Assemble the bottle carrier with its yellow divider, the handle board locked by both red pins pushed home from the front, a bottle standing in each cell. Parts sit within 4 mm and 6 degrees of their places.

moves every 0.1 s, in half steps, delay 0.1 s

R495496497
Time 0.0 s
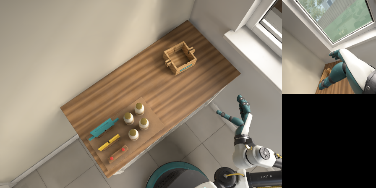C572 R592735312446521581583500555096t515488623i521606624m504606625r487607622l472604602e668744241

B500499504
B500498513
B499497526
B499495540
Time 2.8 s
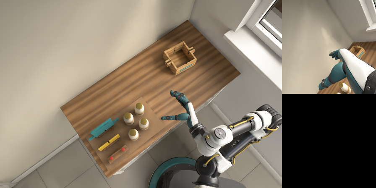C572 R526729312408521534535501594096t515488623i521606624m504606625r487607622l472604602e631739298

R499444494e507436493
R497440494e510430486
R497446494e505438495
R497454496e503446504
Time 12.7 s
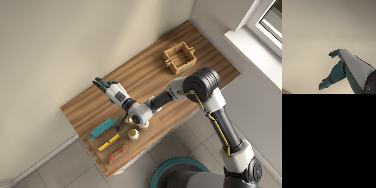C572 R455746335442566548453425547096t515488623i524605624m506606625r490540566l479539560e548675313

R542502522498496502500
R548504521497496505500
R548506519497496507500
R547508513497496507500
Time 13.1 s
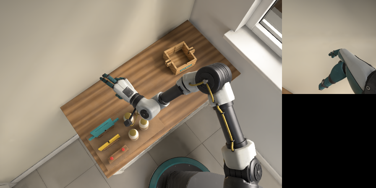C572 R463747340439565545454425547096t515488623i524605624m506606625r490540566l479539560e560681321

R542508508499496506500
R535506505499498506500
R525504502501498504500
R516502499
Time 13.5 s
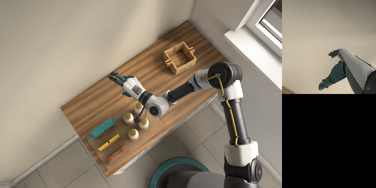C572 R472749342435563543456423547096t515488623i524605624m506606625r490540566l479539560e575691327

hold
hold
hold
hold
hold
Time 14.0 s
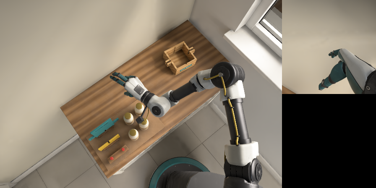C572 R473750343435563543456423547096t515488623i524605624m506606625r490540566l479539560e577692327

R500496498500500502500
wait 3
R502498498
R504502497500500498500
R510506498
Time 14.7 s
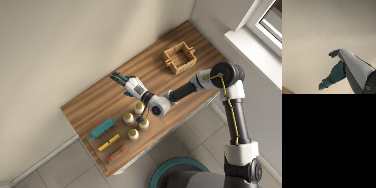C572 R473750343434562543457423546096t515488623i524605624m506606625r490540566l479539560e576692327

R516512499497500496500
R522518499497500496500
R528522498499500496500
R534526495499500494500
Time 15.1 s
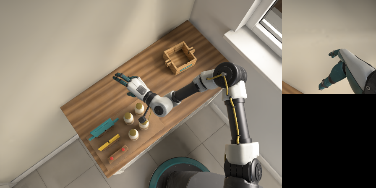C572 R476753343436564542455424548096t515488623i524605624m506606625r490540566l479539560e580695328

R538532494499500494500
R539536490499500494500
R541538488499500492500
R542540483499498492500
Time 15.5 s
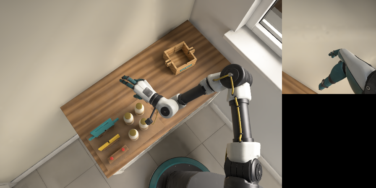C572 R485762342440568542451427548096t515488623i524605624m506606625r490540566l479539560e592707329

R543540477499498494500
R544540473499498494500
R542538469
R537536466499498496500e560574470
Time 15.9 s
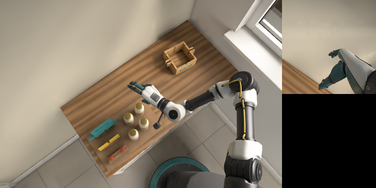C572 R495771337442571540448430548096t515488623i524605624m506606625r490540566l479539560e606723326

R535536462e561578462
R530532459500498498500e561586452
R528528457502498498500e553578449
R523522456
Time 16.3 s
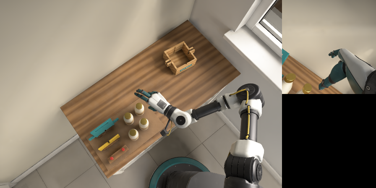C572 R502778329443572540446431547096t515488623i524605624m506606625r490540566l479539560e618739317

R521518456504498499500
R519516456
R516510459504500499500
R512508462504502501500
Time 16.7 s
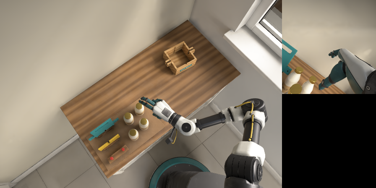C572 R507781322443571541445430545096t515488623i524605624m506606625r490540566l479539560e624750308

R509504464
R507500467504500501500
R506498471504500499500
R504498475504502499500
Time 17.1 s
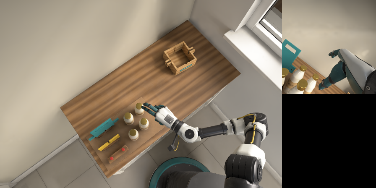C572 R509781315443569544446428543096t515488623i524605624m506606625r490540566l479539560e628761295

R503498479
R501498482502502500500
R500498486
hold
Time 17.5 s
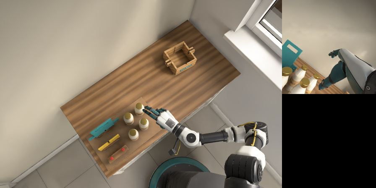C572 R510781311443568546447427543096t515488623i524605624m506606625r490540566l479539560e630767286

R497498494
R497498496
hold
hold
hold
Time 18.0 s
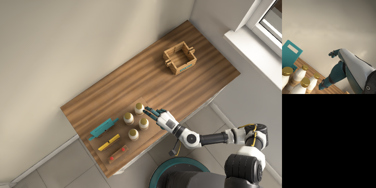C572 R511781311443568546447427543096t515488623i524605624m506606625r490540566l479539560e630768284

hold
hold
R494498499
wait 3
R479502493488500502500t500506501i500491501m500493500
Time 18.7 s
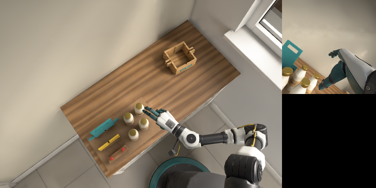C572 R510781311443568546447427543096t515488623i524605624m506606625r490540566l479539560e630768284

R458506488474498500500t500512501i500485501m500488500
R434510480460498500500t500513501i500486501m500488500
R414512471449498500500t500513500i500489500m500488500
R399520463443498497500t500512500i500489500m500488500
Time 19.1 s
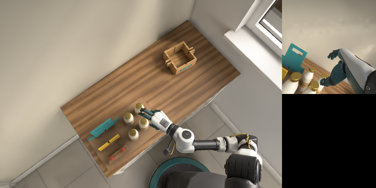C572 R498784307442578526447440560074t515502624i524589626m506593625r490540566l479539560e615784267

R392528456442494491500t500513500i500490500m500488500
R392540454445494484500t500513500i500489500m500488500
R394550456452494479500t500510500i500495500m500490500
R401562461464496479500t500503500i500495500m500495500
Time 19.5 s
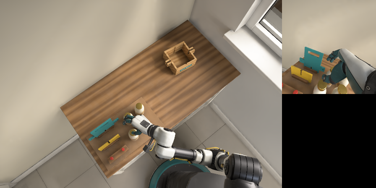C572 R479791298448586496441469575049t515515624i524578626m506580625r490540566l479539560e591791258

R405568464473500480500t500502500m500496500
R410574466481502483500t500503499i500496499m500498499
R416570467485506484500t500501500i500499500m500499500
R433560472490506487500t500505499i500497499m500497499r500501499l500500499
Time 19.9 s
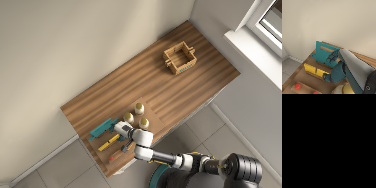C572 R458808289462590478439493579039t515520624i524573625m506574625r490540566l479539560e563789250

R450542478495504493500t500500501i500501500m500500501r500501500l500501500
R474524488499502496500l501500500
Rl500500501
R502498498500502500500t500499500
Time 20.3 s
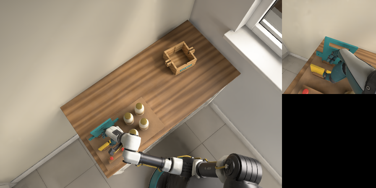C572 R451815286465591476440498580039t515520625i524574625m506574626r490541566l479539560e556786248

hold
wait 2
R502496498
R504496499
R506496499
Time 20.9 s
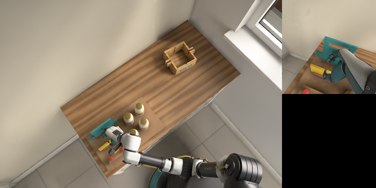C572 R451815286465591476441498580040t515519625i524574625m506574626r490541566l478539560e556786247

hold
hold
hold
R499508496t500506500i500496501m500494500
R499520494
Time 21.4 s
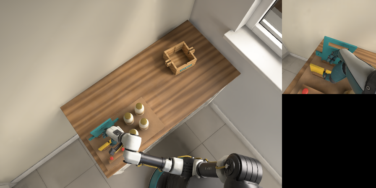C572 R451815286465591476441498580040t515519625i524574625m506574626r490541566l478539560e556787248

R499528494i500495500m500494500
R499526494498498500500t500505500i500493500m500494500
R501526492498498498500t500504500i500493500m500494500
R501524494t500504500i500494500m500494500
